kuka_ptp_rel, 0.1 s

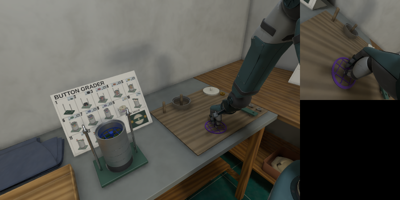R joints 38 27 133 -17 0, 429 -265 30, 0 0 -100, 79 -61 0, 7, tips 16 36 124, 21 58 125, 4 58 125. Torso joints 592. Base. Camera 177 376 586, 63 -58 -51, -72 -68 -11

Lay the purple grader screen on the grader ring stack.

GRIP(0.0)
